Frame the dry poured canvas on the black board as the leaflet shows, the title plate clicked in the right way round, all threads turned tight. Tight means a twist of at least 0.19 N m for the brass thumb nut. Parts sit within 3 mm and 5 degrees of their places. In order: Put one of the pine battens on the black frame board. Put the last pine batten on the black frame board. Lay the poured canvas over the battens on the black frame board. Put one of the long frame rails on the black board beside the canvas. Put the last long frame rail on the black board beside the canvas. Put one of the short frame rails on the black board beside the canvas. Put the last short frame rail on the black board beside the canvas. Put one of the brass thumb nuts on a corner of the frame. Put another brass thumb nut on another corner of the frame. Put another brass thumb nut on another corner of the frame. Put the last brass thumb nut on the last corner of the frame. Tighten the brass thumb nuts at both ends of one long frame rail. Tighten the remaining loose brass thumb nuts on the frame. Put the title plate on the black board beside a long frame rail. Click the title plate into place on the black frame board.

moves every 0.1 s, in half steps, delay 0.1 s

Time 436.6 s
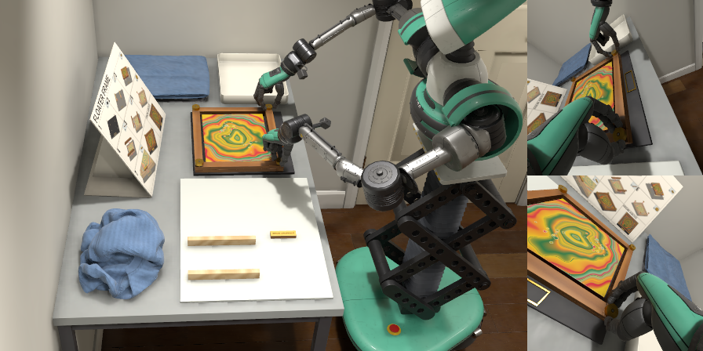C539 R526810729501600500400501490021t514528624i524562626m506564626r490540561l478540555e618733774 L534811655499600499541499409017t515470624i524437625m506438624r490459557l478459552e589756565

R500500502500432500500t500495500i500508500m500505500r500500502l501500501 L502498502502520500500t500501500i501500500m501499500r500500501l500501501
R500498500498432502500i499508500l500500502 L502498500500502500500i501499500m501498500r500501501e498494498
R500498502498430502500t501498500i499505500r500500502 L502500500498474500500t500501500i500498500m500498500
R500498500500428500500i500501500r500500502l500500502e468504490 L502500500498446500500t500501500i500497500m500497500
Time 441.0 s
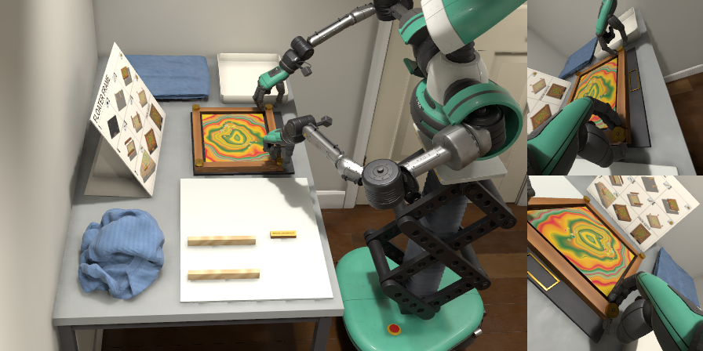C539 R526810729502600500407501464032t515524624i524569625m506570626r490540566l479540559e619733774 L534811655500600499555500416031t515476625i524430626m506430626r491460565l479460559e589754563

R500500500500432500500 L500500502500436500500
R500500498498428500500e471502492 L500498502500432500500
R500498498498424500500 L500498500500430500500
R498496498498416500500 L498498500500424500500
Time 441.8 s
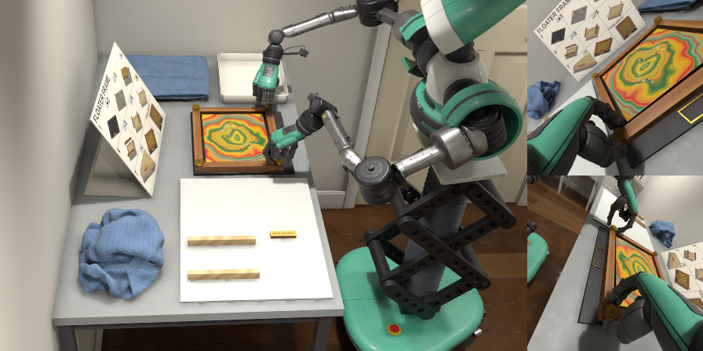C539 R526810729501600499478500402032t515524624i524569625m506570626r490540566l479540559e605736769 L534811656499600500599501511031t515476625i524430626m506430626r491460566l479461560e588761575

L502500500498422498500
L502500500500452498500
hold
hold
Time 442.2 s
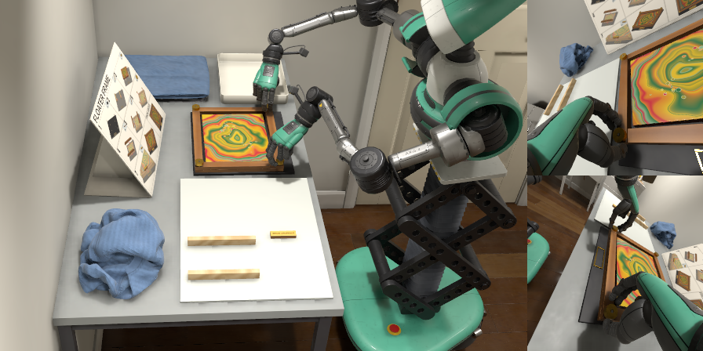C539 R526810729501600499478500402032t515524624i524569625m506570626r490540566l479540559e605736769 L534811656499600500585501553031t515476625i524430626m506430626r491460566l479461560e587764590

hold
R500502502 L502502502
R498506502t500502500i500497500m500496499 Lt500497500i500504500m500503500
R500504502500502500500t500504500i500495500m500494499 L500502502t500494500i500506500m500505500
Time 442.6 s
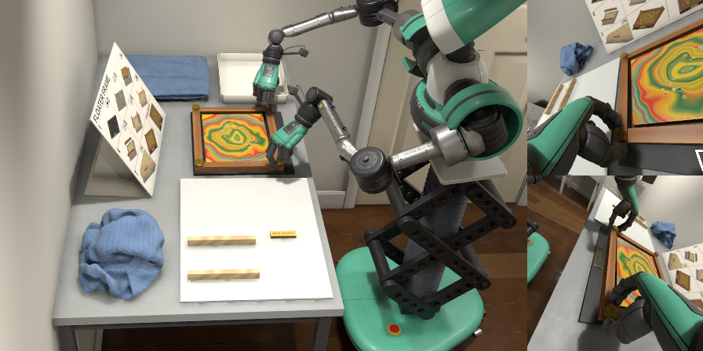C539 R526810729501600500478500402031t515524624i524569625m506570626r490540566l479540559e605736769 L534811656499600500584501554030t515476625i524431626m506430626r491460566l479461560e587764590

R500500500t500504500i500495500m500494500 L500500502500502500500i500506500m500505500
Rt500504500i500495500m500495500 Lt500495500i500506500m500506500
R500500500500502500500t500504500i500495500m500495500 L500500500500502500500t500495500m500501500
Rt500499500i500495500m500499500 Lt500496499i499503499m500503499
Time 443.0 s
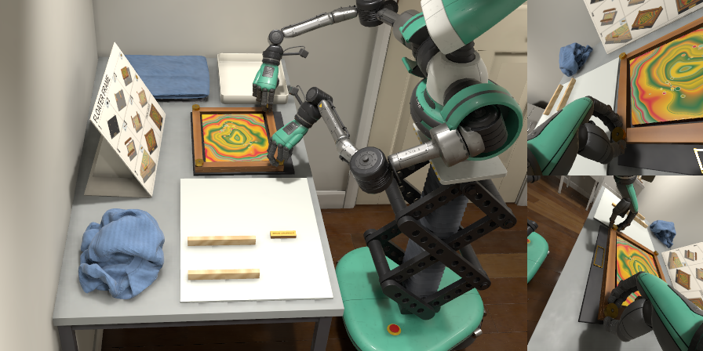C539 R526811729501600500477500403022t515527624i524564625m506564625r490540566l479540559e605736769 L534811656499600500585501553020t515471625i524436626m506435626r491460566l479461560e587765590

R502500500500506500500t500504499i500498499m500498499 L502500500500506500500t501487496i498507498m500507497r500500498l500500498e497492492
R502500500500528500500t501514496i499494498m499493497r500500498l500500499 L502500500500528500500t502478492i498511496m500512495r500500497
R500500502500552500500t502523493i498491496m499489495r500500497l500500497 L500500500500552500500i498512496l501500497
R502498502502564500500t502518495i499493498m499492497l501500497 L502498500500564500500t501479492i498512496m500512495r500500497
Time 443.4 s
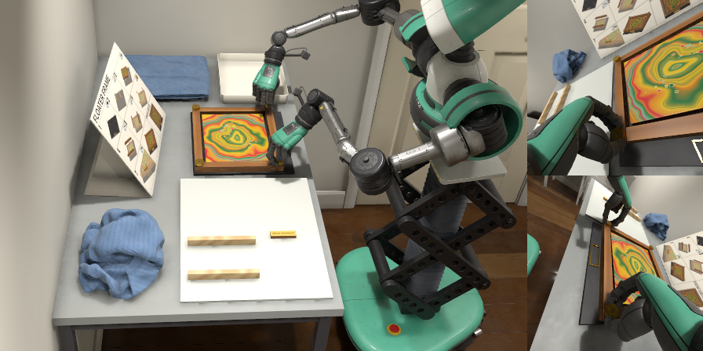C539 R526811729501600500463500407018t514529624i524561625m506562625r490540565l478540559e607736770 L534811656500600500592501540016t516468624i524438626m506436625r491460564l479461558e587763587

R500498500502568500500t503517495i498492497m500491496r500500497 L502498500500568500500t499481493i498511496m500510496r499500497l501500498e503484437
R500498500500570500500t504518495i498490497m500490496r500500497l501501498 L500498502500570500500t497479493i498513496m500510496l500500498
R500498500500564502500t505520494m500489496l500500498 L500498502500566500500t496477491i498514495m499511495r500500497l500500498
R500498500500540502500i498490497r500500497l500500498 L502498500500540502500t495476491i498515495l500500498
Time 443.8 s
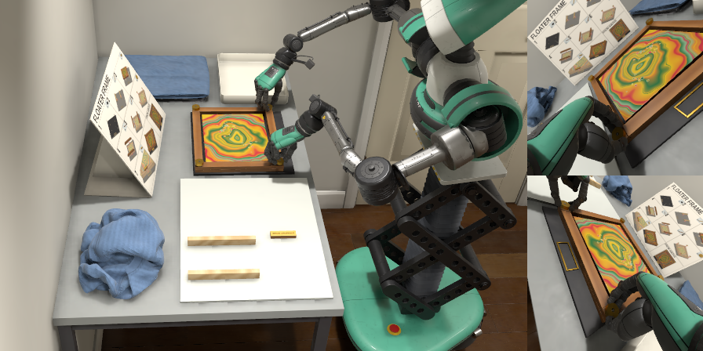C539 R526811729501600500422501437017t513530624i524561625m506562625r491540561l479540555e616734773 L534812656500600499599500490016t520468624i523438626m506438625r490460561l479460555e588760575

Rt505522492i498489496m500489495l500500498 L502498500502514502500r500499497l500499498
Rt505522492m500488495r499501497l500501498 Lt495476491l500499498
Rt505524491i498488495m499488494l500501498
R500498500500506500500l500501498 L500498500500504500500t494476490i499514495r500499498l500499498
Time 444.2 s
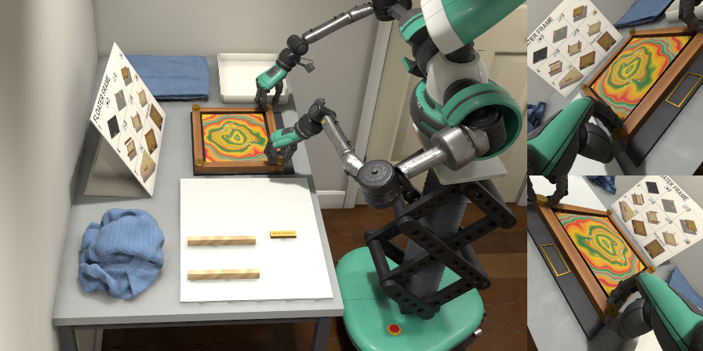C539 R526811729500600500416500446017t514530624i524561625m506562625r490541558l479540553e618733774 L534812656499600500598501478015t519468624i523438626m505438625r490459558l479460553e589760570

R502498500500528500500 L500498500500528500500e500486484
R502498500500550500500i497488496r500501499l500501499 L500498500500552500500
R500498498500560500500 L500498500500564500500t494476491r499499499
R500498498500564500500 L500498498500566500500
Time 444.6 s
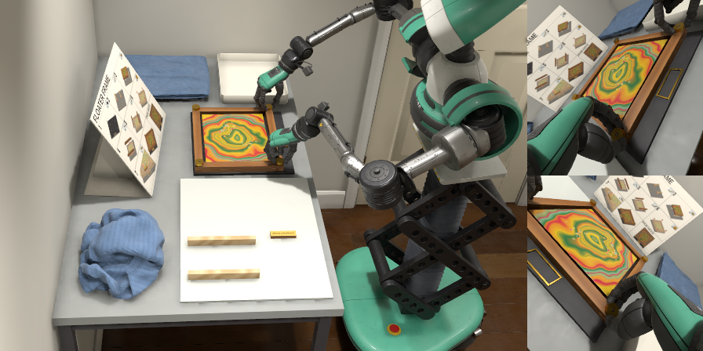C539 R526811729501600500405501469016t514531624i524561625m505562625r490542556l478542551e619733774 L534812656500600500589500454014t518468624i525440625m505437625r490458556l478459551e589757567

R500498500500564500500 L499498496500566500500t493476491i497510497m501512495r500498499
R500496500500560500500 L497498496500560500500e496476488
R500496500500540500500 L498498498500538502500
Rt508523492r500501499 L498498498t490477490
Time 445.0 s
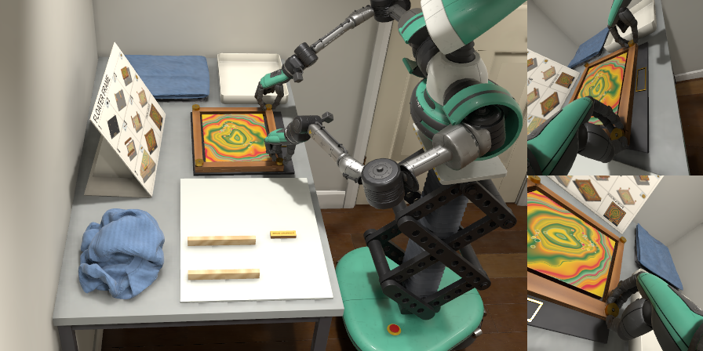C539 R526811729500600499401501512016t512531624i524561625m505562625r490542556l478542551e617734773 L534812656499600499561500420014t520467624i524440625m505437625r490457555l478459551e589753563

L498498498500504500500
hold
Lt489477490
hold
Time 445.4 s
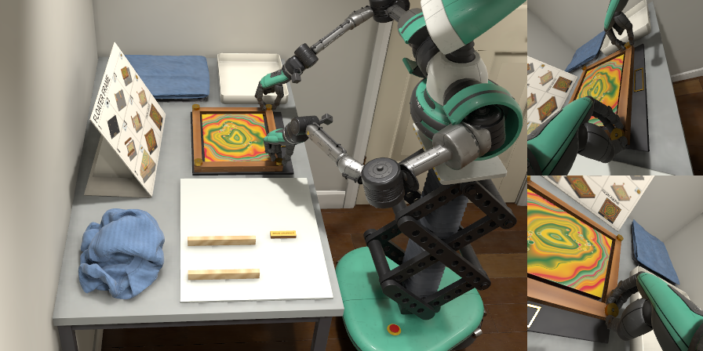C539 R526811729500600499401501515016t513531624i524561625m505562625r490543556l478542551e616734773 L534812656499600499558500419013t520467624i524440625m505437625r490457555l478459551e589752563

L502498500t488477490
hold
R500496500500504500500 L502498500500504500500
R500496500500520500500 L502500500500520500500
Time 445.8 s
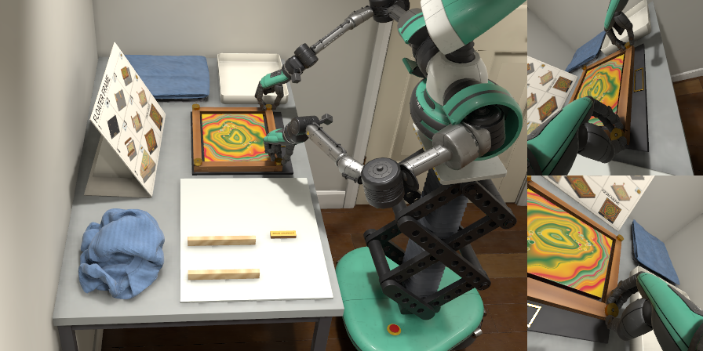C539 R526811729501600499401501515016t513531624i524561625m505562625r490543556l478542551e616734773 L534812656499600499558500419014t519467624i524440625m505436626r490457555l478459551e589752563

R500496500502538500500 L502500500500532498500
R500496500502546500500t508524491i497487495e468502489 L502500500500524498500
R500496500500544500500 L502498500500510500500
R500496500500528500500
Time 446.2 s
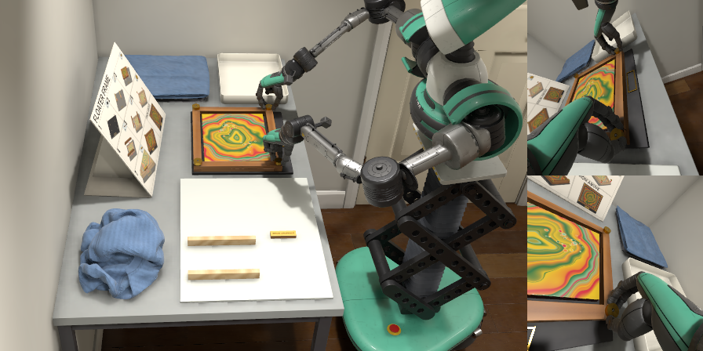C539 R526811729501600500407501537016t513531624i524561625m505562625r490543556l478542551e612735772 L534812656500600500546500411013t519467624i523441625m505436626r490457555l478459551e588752564

Rt510524491
Lt493479491i500502499m500516493
L498498498t495480492i501497501m500518493
R500496502
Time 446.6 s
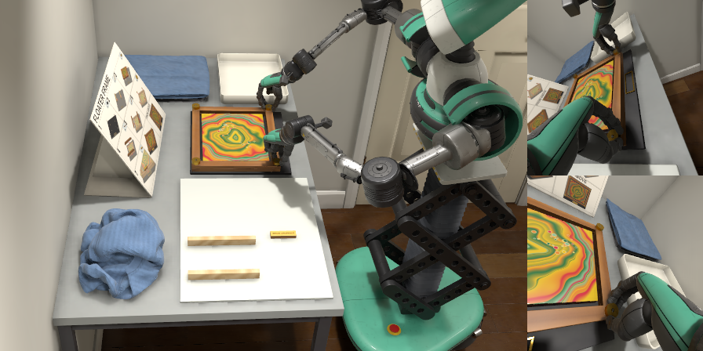C539 R526811729501600499412501548016t513530624i524561625m505561625r490543556l478542551e609735771 L534812656499600500545500411009t512465623i522448623m507434626r490457555l478459551e588752564

Lt496481492i499504498m499516493
Rt511524491i497486495m501489496
hold
Lt497482493i500501500m498515494
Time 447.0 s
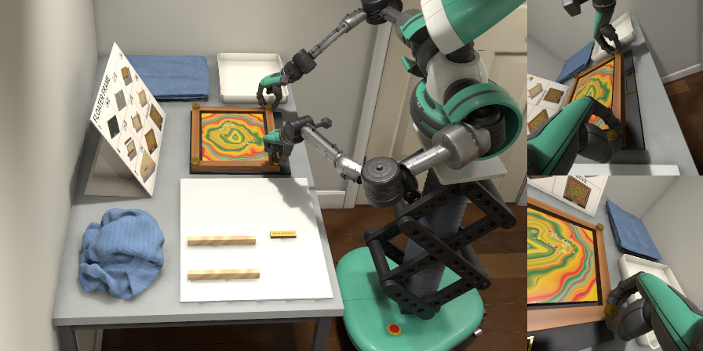C539 R526811729501600500412501548017t513530624i524561625m506561625r490543556l478542551e609735771 L534812656499600500545500411007t512465623i522451621m508434626r490457555l478459551e588752564

R500496500500492500500 L502496500500492500500t499491497m499507497
R500496500500480500500t509524491m499491496 L502494500500480500500t501500500i500499500m501500500
R500496500500472500500t504512497i499493498m499496498 L500494500500472500500t501501500i500498500m501499500
R502498500500468500500t499500500i500499500m500501500 L500496500500468500500t500502500i500497500m500499500
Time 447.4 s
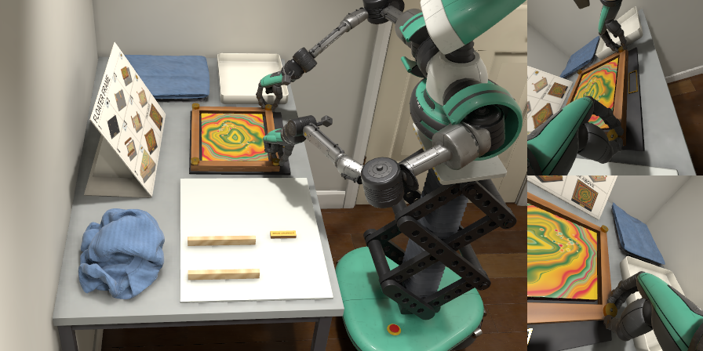C539 R526811729501600500408501539017t516529624i524562625m507560625r490543556l478542551e611735771 L534811656499600500554500416009t512466623i522451621m509432626r490457555l478459551e589752563

R502498498500472500500t498499500i500501500m500502500 L502498498500472500500t500503500i500496501m500499500
R502498500500480500500t498499499m501502500 L502498500500480500500t500504500i500496501m500498499e498496500
R502498500498488500500t498499499i500501499m500502500 L502500500500488500500t501508501i501488503m499495499r500501502l501502502
R502500500498492500500t499497499i500502499m500503500 L500500500500494500500t502507501i502487503r500502506l500502505
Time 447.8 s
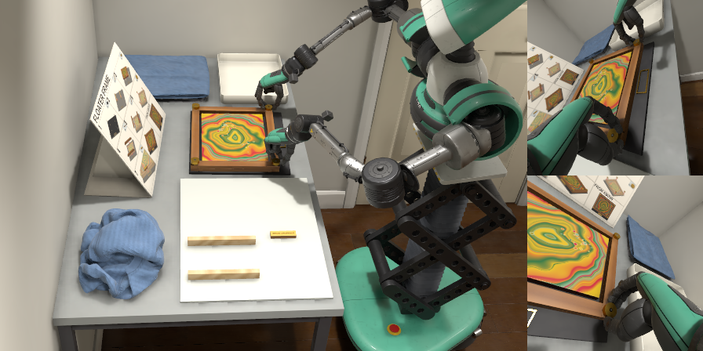C539 R526810729501600500402501521022t515527624i524564626m507562625r490543556l478542551e614734773 L534811656499600500568500427016t512469623i522446622m509430626r490457555l478459551e589752563

R500500500500496500500t500495500i500506499m500508500r500499502l500499501 L500500500500496500500i502488502m498498499r500502504l500501504
Rt500497500i500505500m500507500r500498506l501498505 Lt502503500i501493501m499502499r500502506l500500503
Rr500499504l500498504 Lm499504500r500501505l500499503
Rm499501500r500499507l501498506
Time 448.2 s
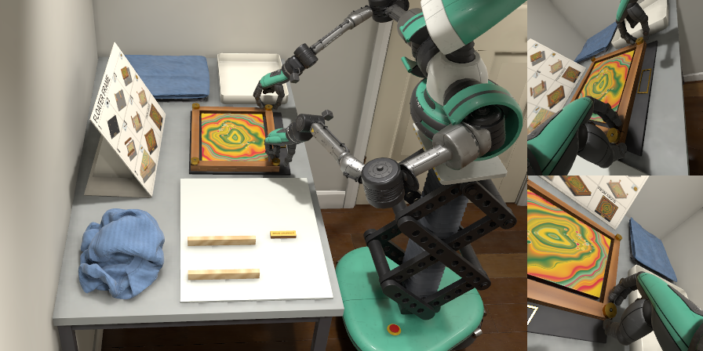C539 R526810729501600500402501519032t515523624i524570625m507570625r490541559l478540554e615734773 L534811656499600500570500429031t514476624i524432625m507428625r490460562l478460556e589752563

Rt500499500i500501500m499501500 Lt500501500i500498500m500501500l500500502
Rt500497500i500503500m500503500r500499505l501500504 Lt500504500i500496500m500497500r500500501
R502498500m500503500r500500502l500500502 L500498498i500496500r500500501l501501502
Ll501500501
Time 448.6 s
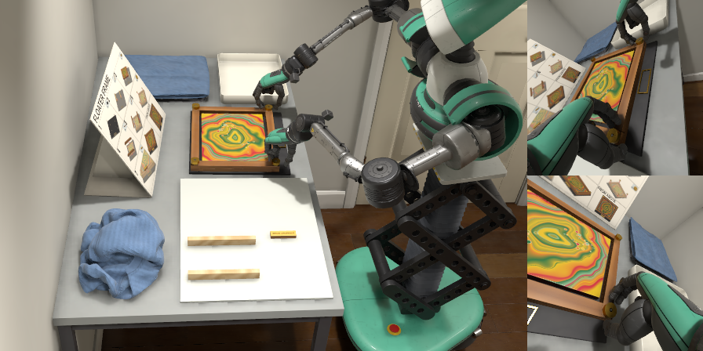C539 R526810729501600500402501519034t515522624i524571625m506571625r490540565l479539559e615734773 L534811656499600500570500428033t515477624i524429625m507428625r490460565l478460558e589752563

Rt500499501 Ll501500501
R500498500 L502498500
R500494500 L502494500m500501500
R500490500 L500490500
R500484498 L500484500
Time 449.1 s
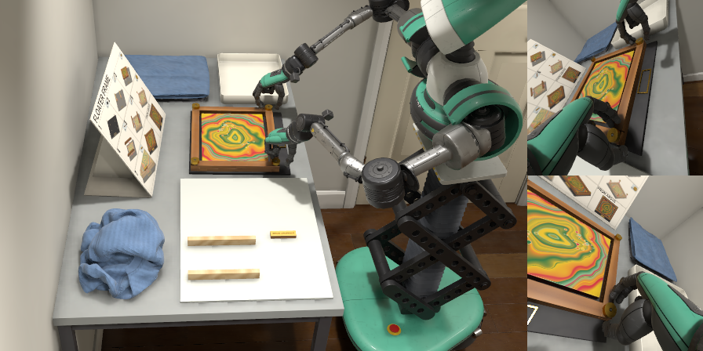C539 R526810729501600500402501519038t514520625i524573625m506573625r490540566l479539560e615734773 L534811656499600500570500428038t515480624i524427625m507426626r490460566l479460559e589752563

R500480498 L500480500
R500480500 L500480500
R500484502 L502486500
hold
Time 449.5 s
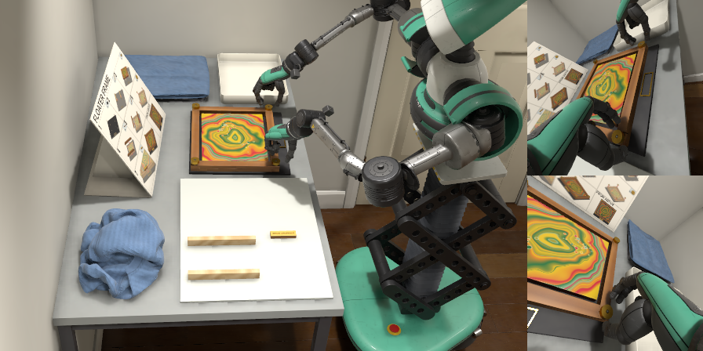C539 R526806729501600500402501519038t514520625i524573625m506573625r490540566l479539560e616733773 L534807656499600500570500429038t515480624i524427625m507427625r490460566l479460559e588751562

L500498500
hold
hold
R502502498500502500500 L496500499500502500500
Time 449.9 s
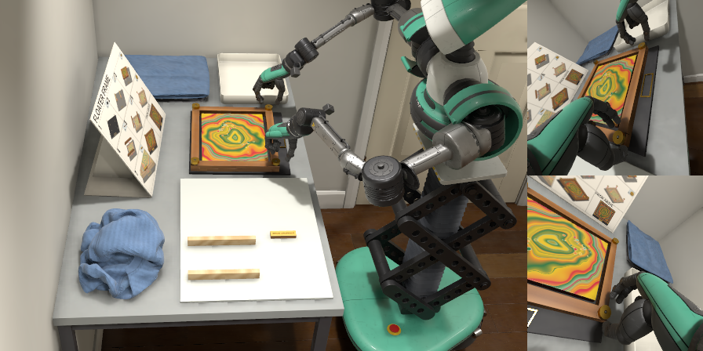C539 R526805729501600500402501519038t514520625i524573625m506573625r490540566l479539560e617733773 L534806656499600500570500429038t515480624i524427625m507427625r490460566l479460559e588750562

R501502494500508502500 L492502497500504498500
R501502494500508502500 L487502496500504498500
L485502494500504498500
R500500498 L490502497500504500500
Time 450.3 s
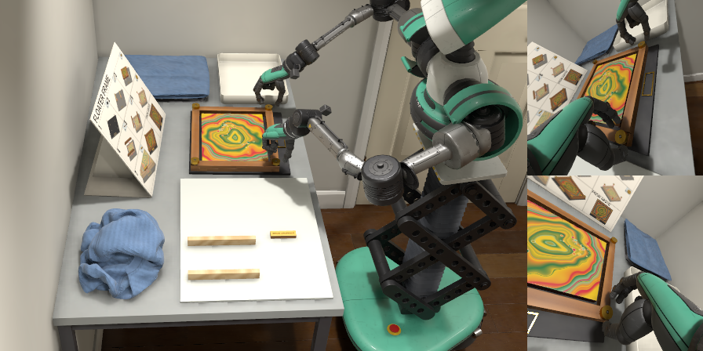C539 R526806728500600500403500523038t514520625i524573625m506573625r490540566l479539560e616733773 L532807655500600500568499427038t515480624i524427625m507427625r490460566l479460559e588750563

L496500499
hold
hold
R500500500 L500500500
R500504500 L500504500
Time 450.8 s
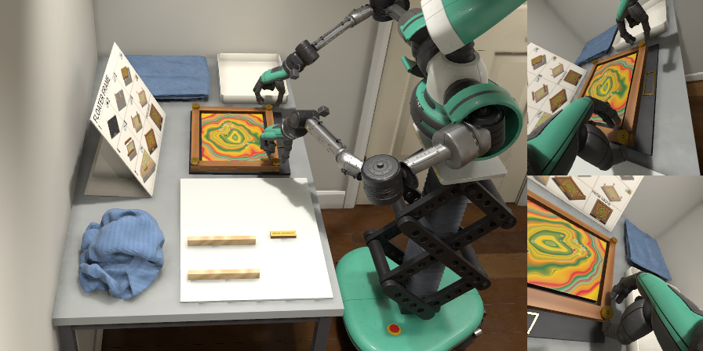C539 R526806728500600500403500523038t514520625i524573625m506573625r490540566l479539560e615733773 L531807655500600500567500426038t515480624i524427625m507427625r490460566l479460559e588750563

R500508502 L502510500
R500512502 L502512500
R502512500 L500512500
R502512500 L500514500
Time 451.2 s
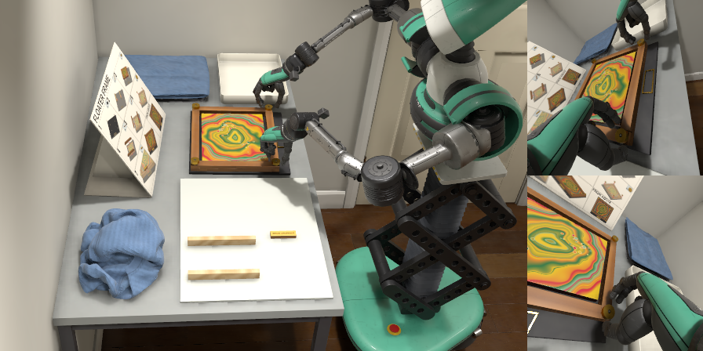C539 R526808728500600500403500523038t514520625i524573625m506573625r490540566l479539560e615734773 L531809654500600500567499426038t515480624i524427625m507427625r490460566l479460559e588751563

R500512500 L500514500
R500508500
hold
hold
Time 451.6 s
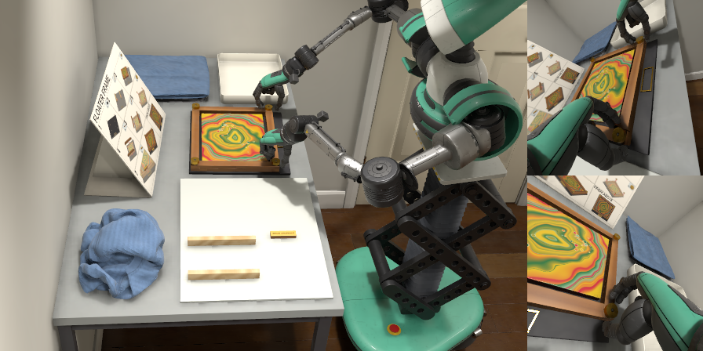C539 R526810728500600500403500523038t514520625i524573625m506573625r490540566l479539560e615734773 L531811655500600500567500426038t515480624i524427625m507427625r490460566l479460559e588752564

R500498500500466500500t501504500i500498500m500497500
R500498500500434500500t501504499i499499500m500499500
R500498502500426500500t501509498i499497499m500497499r500500498l500500498
R500498502500428500500t500501500i500501500m500499500r500500501l501500500
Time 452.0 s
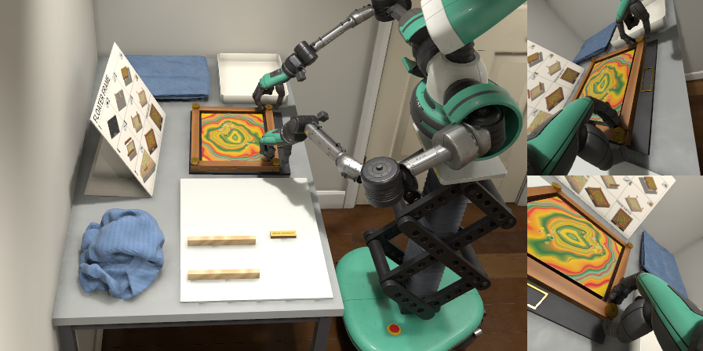C539 R526810728501600500400500492033t515524624i524572625m506572625r490540566l479539560e617733774 L531811655500600500567500426038t515480624i524427625m507427625r490460566l479460559e588752564

R500498502498432500500t500504500i500498500m500498500r500500499l501500500
R498498502498434502500t500508499i500496500m500496499r500500498l500501498
R498498502500434502500t500499500i500501500m500499500r500500501l500500501
R500498500500430500500t500495501i500500501m500501501l500500501
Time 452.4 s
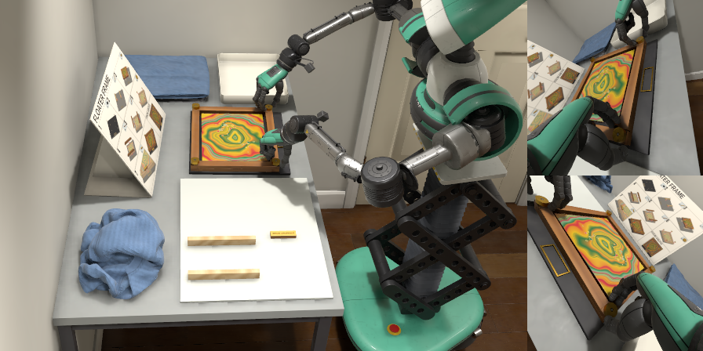C539 R526810729500600500417500444024t516529624i523568625m506568624r490540564l479539558e618733774 L531811655500600500567500426038t515480624i524427625m507427625r490460566l479460559e588752564

R500498498500426500500t499493501m500502501r500500502
R500500498498422500500t500497500e453506483
R500500498498422500500t500499500
R500496498500448502500
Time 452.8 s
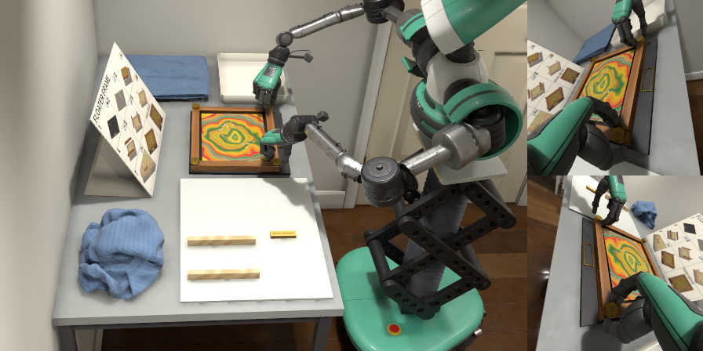C539 R526810729500600500452500412032t515523624i524570626m506570625r490540566l479539560e611735771 L531811655500600500567500426038t515480624i524427625m507427625r490460566l479460559e588752564

hold
R500498500500498500500
hold
hold
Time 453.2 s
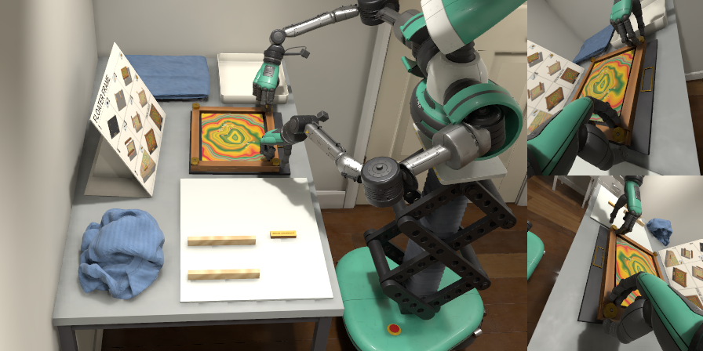C539 R526810728500600499473499404032t515523624i523569626m506570625r490540566l479539560e606736769 L531811655500600500567500426038t515480624i524427625m507427625r490460566l479460559e588752564

R502504500 Lt500498500i500502500m500503500
R502506500t500503500i500496500m500497500 L500500500i500501500m500502499
Rt500505500i500494500m500495500 Lt501490498i500505499m500505498r500500498l500500499
R502500500500502500500t500505500i500493500m500495500 L500500500500502500500t500497500i500504500m500505500r499500500l500501500
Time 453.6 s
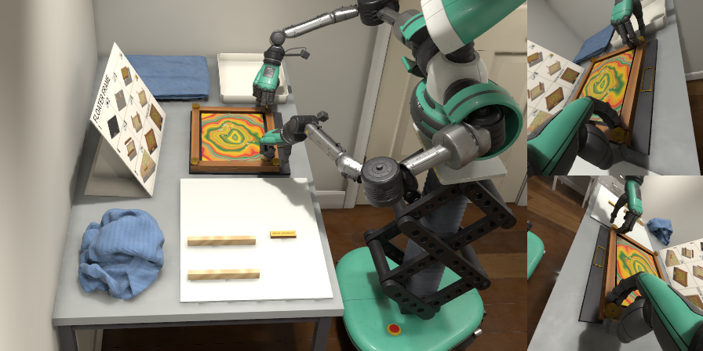C539 R526811728500600499473499404030t515524624i523569626m506569625r490540566l479539560e606736769 L531811655500600500567499426035t515479624i524428625m507429625r490460566l479460559e588752564

Rt500505500i500493500m500495500 Lt500497501m500503501r500500501
Rt500504500i500493499m500495500 Li500503501m500503501r500500501
Rt500501500i500497499m500499500 Lt500497500i500504500m500505500
R500500502500506500500t501510497i499494498m500496498r500500498l500500499 Lt500495500i500505500m500505500
